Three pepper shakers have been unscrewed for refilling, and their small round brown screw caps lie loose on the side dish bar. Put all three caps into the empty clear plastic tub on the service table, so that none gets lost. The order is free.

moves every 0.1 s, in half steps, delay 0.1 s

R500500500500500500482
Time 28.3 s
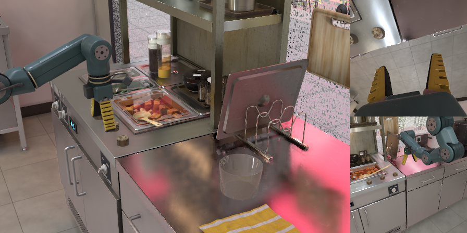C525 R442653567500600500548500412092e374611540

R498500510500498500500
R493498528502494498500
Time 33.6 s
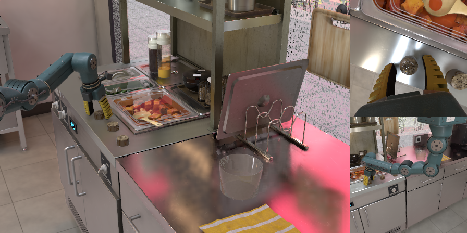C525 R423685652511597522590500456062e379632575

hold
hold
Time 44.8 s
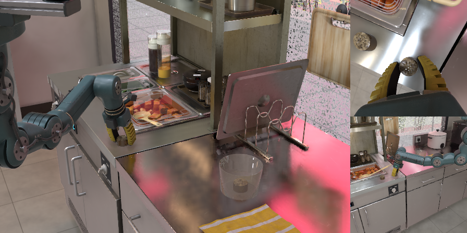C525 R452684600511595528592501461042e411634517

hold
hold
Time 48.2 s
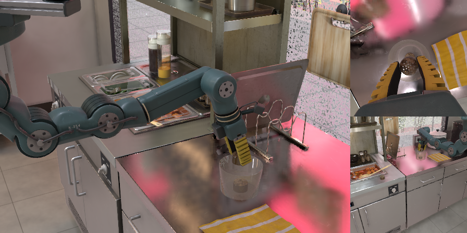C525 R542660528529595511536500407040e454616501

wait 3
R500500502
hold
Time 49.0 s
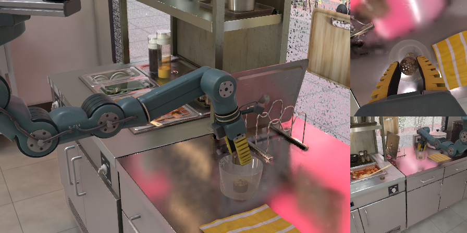C525 R542660528529595511536500407040e454616502

R504528504
R506544504
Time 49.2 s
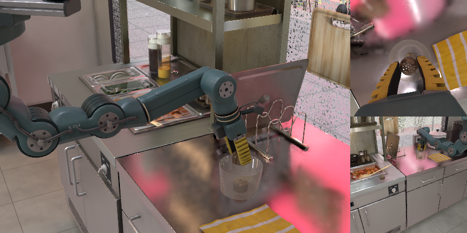C525 R542661528529595511536500407040e454616502

R506552502
R504552502
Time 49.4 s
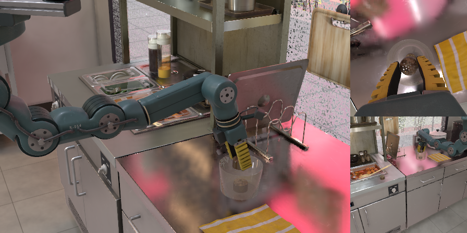C525 R543666529529595511536500407040e455617502

R502542500
R500530500
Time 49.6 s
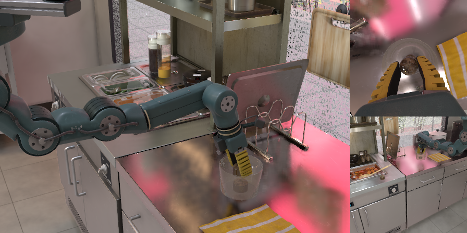C525 R543672529529595511536500407040e455619502

R500522500500500500514
R500514500
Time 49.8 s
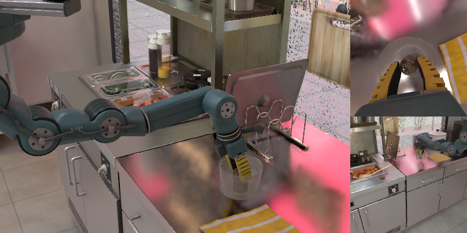C525 R543676529529595511536500407040e455620502

hold
hold
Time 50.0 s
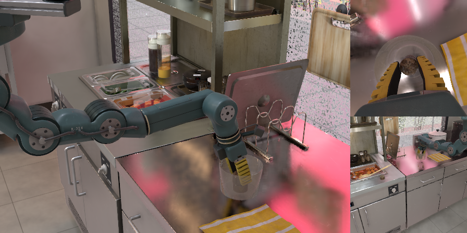C525 R544677529529595511536500407040e455620502

hold
hold
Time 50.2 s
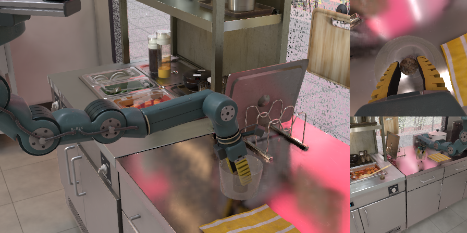C525 R544677529529595511536500407040e455620502

hold
hold
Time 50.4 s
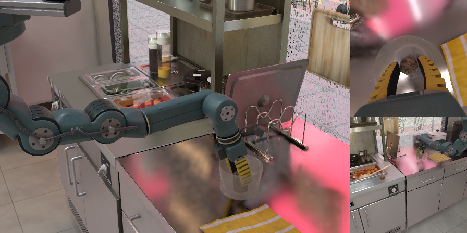C525 R544677529529595511536500407050e455620502

hold
hold
R498482500
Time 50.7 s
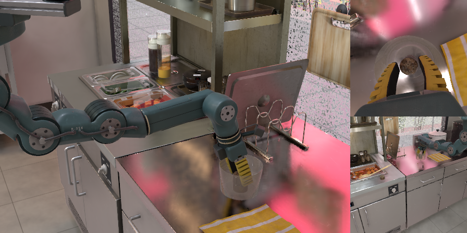C525 R544677529529595511536500407051e455620502

R494462498
R490436498
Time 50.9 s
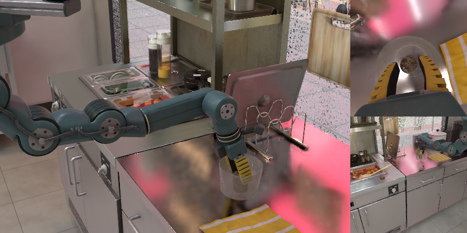C525 R543674529529595511536500407051e455620502

R484418499500500500523
R465418517500494500500
